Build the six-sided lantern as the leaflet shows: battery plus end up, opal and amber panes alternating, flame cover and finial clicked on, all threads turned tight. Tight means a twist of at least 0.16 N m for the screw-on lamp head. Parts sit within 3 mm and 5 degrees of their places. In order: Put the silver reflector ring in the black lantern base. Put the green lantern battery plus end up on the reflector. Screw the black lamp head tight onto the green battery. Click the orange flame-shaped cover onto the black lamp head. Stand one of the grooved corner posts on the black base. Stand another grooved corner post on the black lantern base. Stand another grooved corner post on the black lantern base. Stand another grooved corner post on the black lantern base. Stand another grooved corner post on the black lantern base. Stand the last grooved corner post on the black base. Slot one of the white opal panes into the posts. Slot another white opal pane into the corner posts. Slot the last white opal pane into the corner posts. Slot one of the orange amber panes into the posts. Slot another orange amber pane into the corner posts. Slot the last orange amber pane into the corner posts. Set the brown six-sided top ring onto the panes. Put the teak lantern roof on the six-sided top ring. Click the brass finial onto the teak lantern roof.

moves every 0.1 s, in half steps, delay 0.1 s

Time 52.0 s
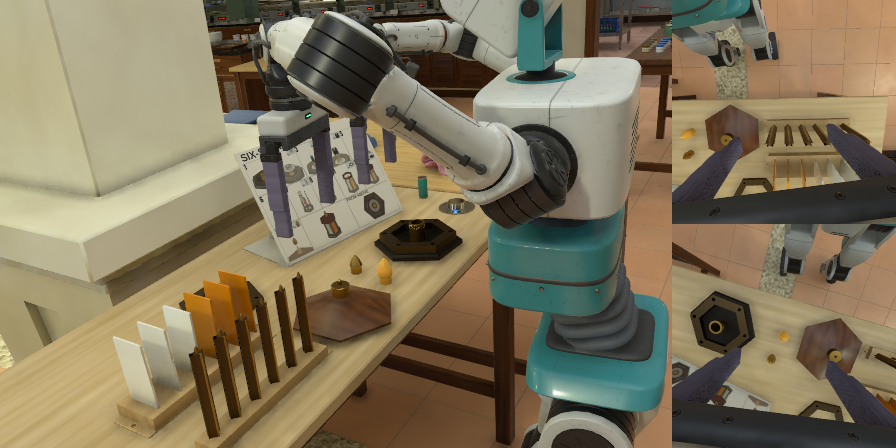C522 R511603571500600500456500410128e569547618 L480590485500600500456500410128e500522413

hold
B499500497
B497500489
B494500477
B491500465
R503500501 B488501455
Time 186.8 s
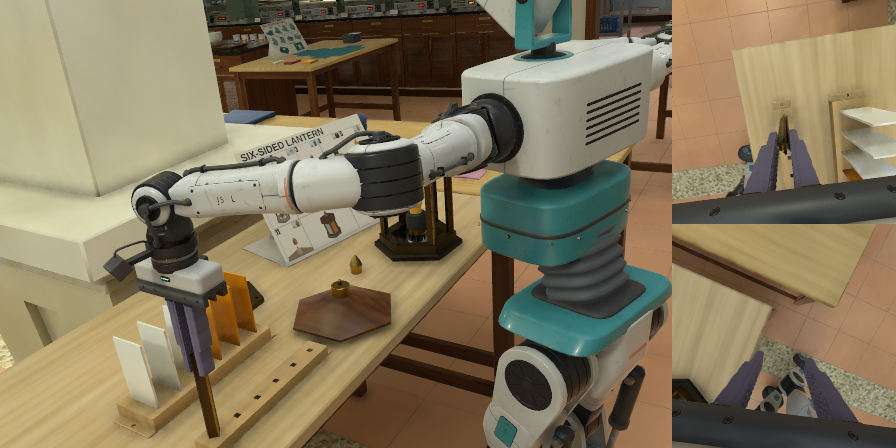C522 R615632650500600500595500468061e688570635 L436632450500600500416500555017e509558432

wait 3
L500478500
L499454503
L504442514
L512444530500502500500
L525450561500510500500
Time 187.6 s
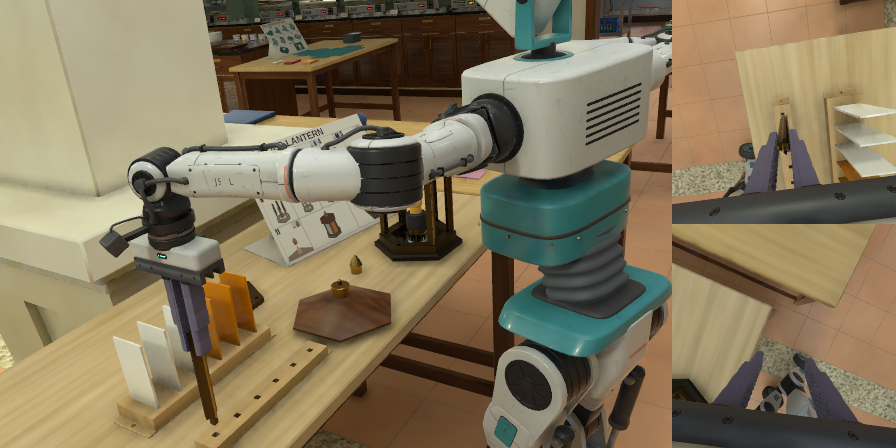C522 R615632650500600500595500468061e688570635 L437621454499600500417500555017e510556432

L535460594500518500500
L543472615499528498500
L545482623501534497500
L544490625502538499500e462518518
L545496625502542499500
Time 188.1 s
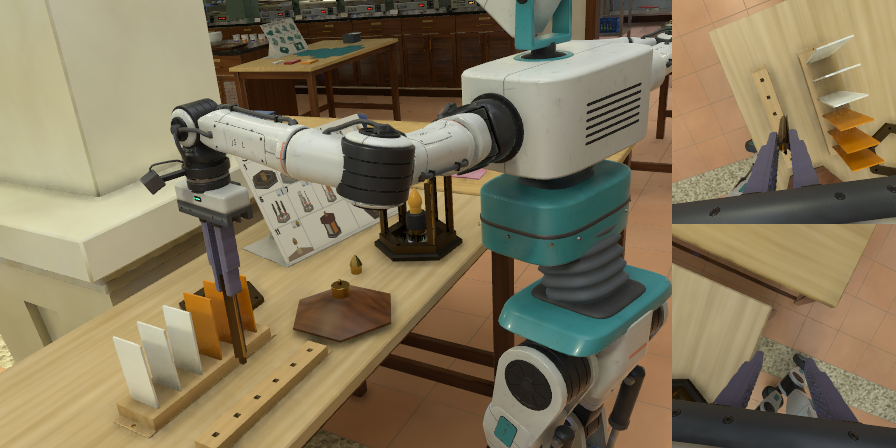C522 R615632650501600500595500468061e688570635 L449614483499600499434500575017e504557434

L544498625502542499500
L544500625501542497500
L545502625501542497500
L545502625502542499500
L547502624502540499500
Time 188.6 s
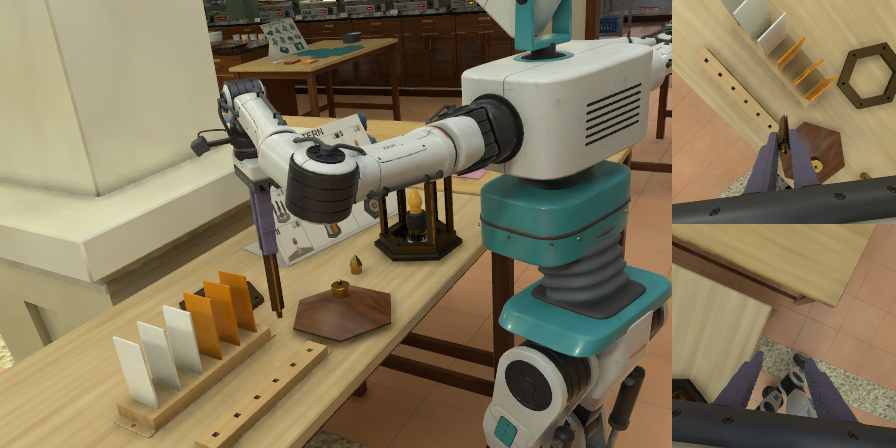C522 R615632650500600500595500468061e688570635 L461614517499600499469501595017e485565449

L550502620502540499500
L555502618502542499500e436538608
L560500618502542499500e446530616
L565496615502542499500e457510620
L573496612502540499500e469484616
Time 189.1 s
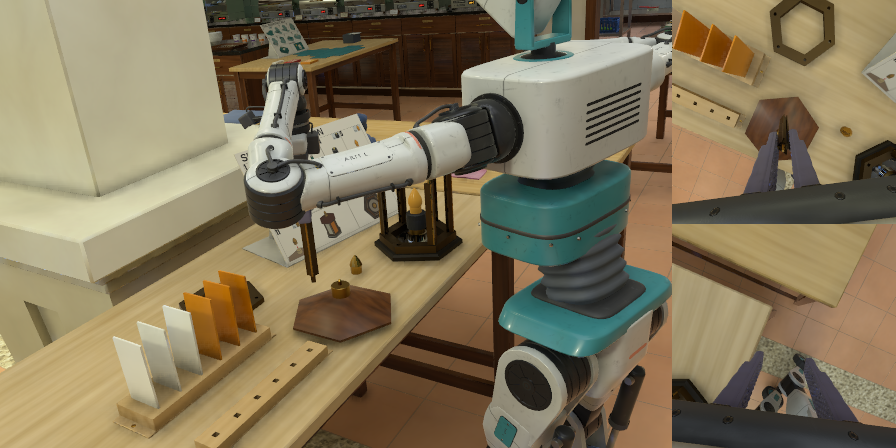C522 R615632650501600500595500468061e688570635 L477614549500600500508501600017e469574480

L577496607502540499500e479462610
Re500498500 L580496604502540499500e491452608
L583498600502542499500e500454608
L584498599502542499500e512458614
L588502598502538499500e521472614
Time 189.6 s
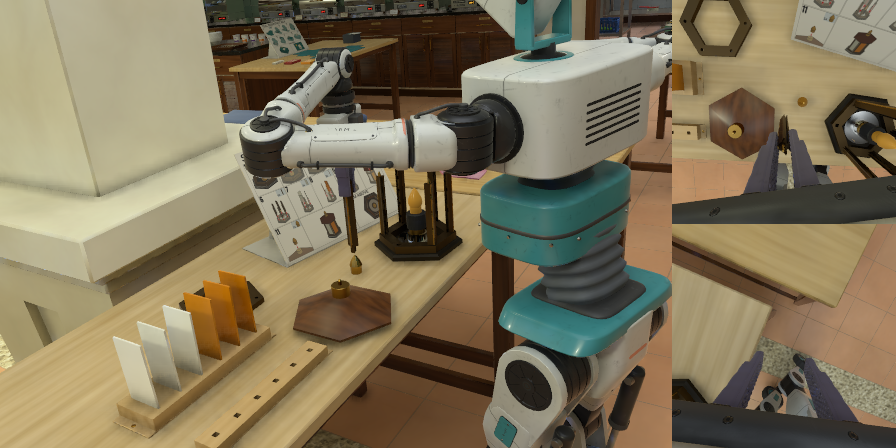C522 R615632650501600500595499468061e688570635 L499613577499600499545501589017e467563512

L587506596502534499500
L582518590502526499500
L572528579504518498500
L549534552
L523534525
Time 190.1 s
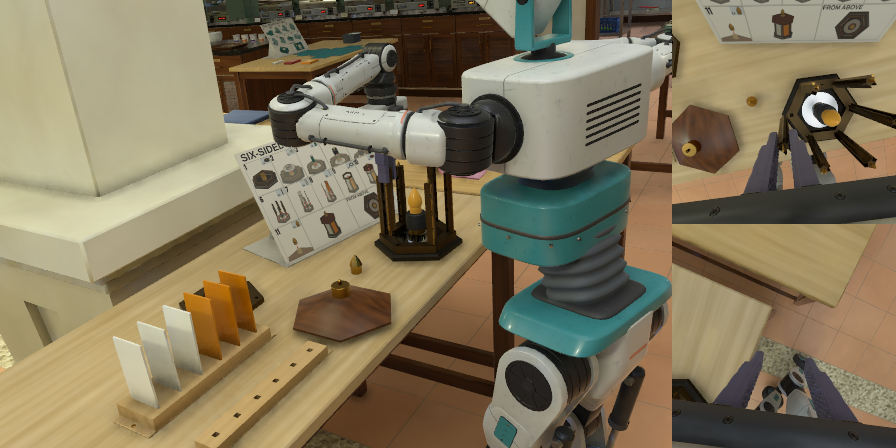C522 R615632650500600500595500468061e688570635 L519618599499600500563501578017e476563538

L506524508501500497500
L504512503
hold
hold
hold
hold
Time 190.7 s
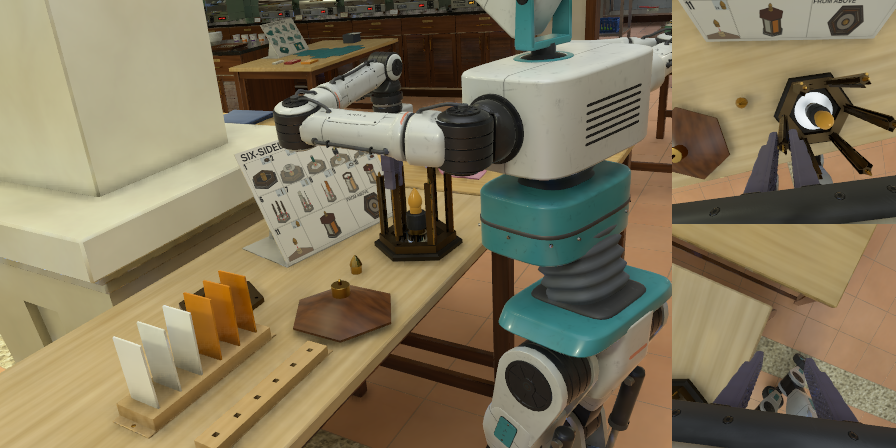C522 R615632650500600500595500468061e688570635 L520622600500600500563500578017e477565539

L500504500
L500508500
L500510500
L500510500
L499510498
L499510498
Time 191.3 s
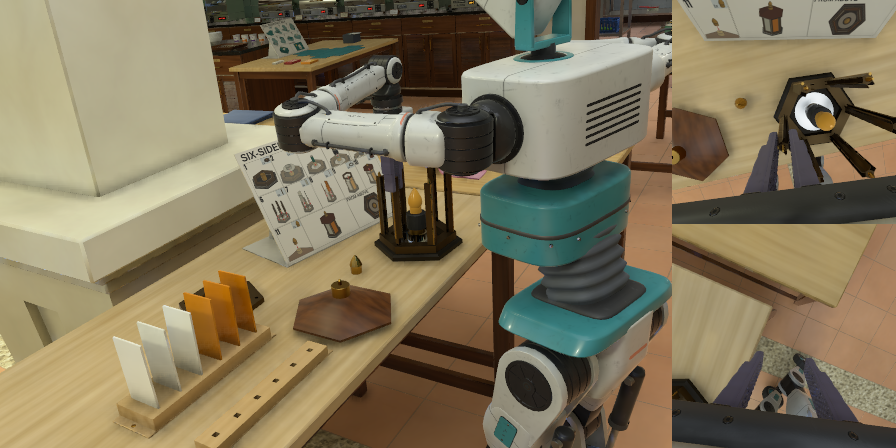C522 R615632650500600500595500468061e688570635 L520624600500600500563500578017e476567539

L500510500
L500510500
L500508500
L500508500
L500508500
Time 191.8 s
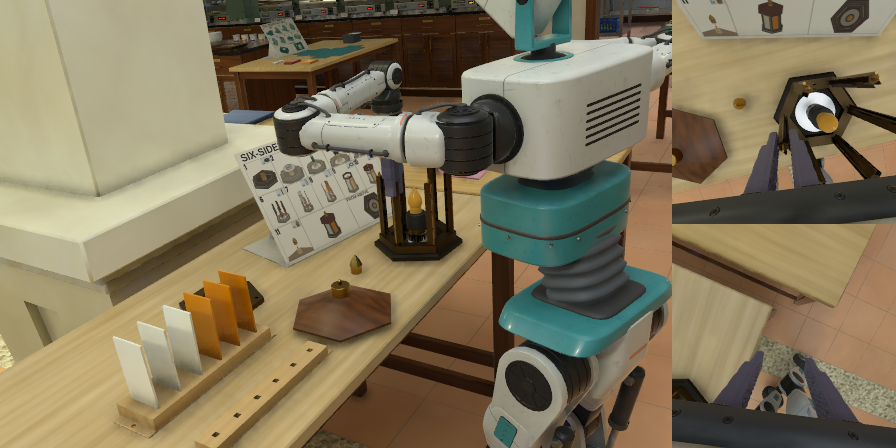C522 R615632650500600500595500468061e688570635 L520627600500600500563500578017e476568539

L500508500
L500506500
hold
hold
L500500500501500502515
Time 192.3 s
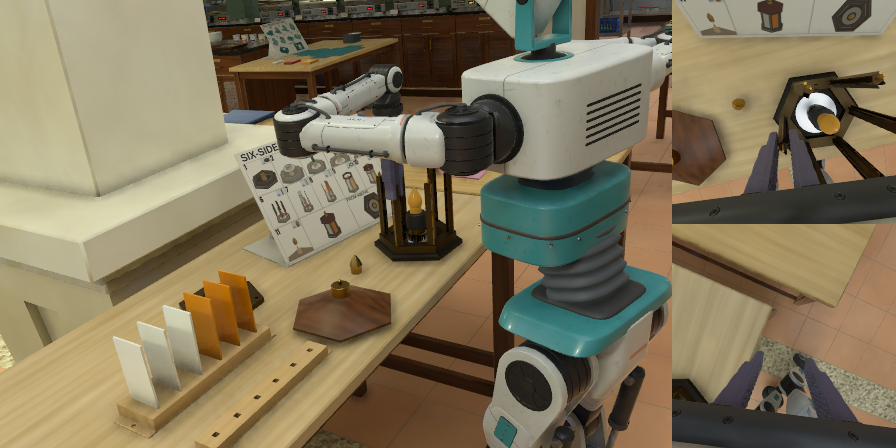C522 R615632650500600500595500468061e688570635 L520628600500600500563500578017e476569539

hold
hold
hold
hold
hold
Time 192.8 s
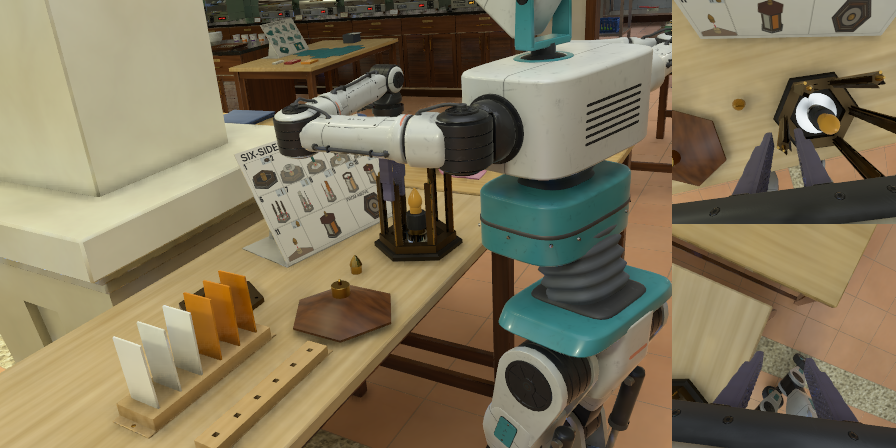C522 R615632650500600500595500468061e688570635 L520628600499600501563500578032e476569539

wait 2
L500480500
L500456500
L499436498e502462499
L495426494500500500503e499458494
L477430475500494500500e491464476
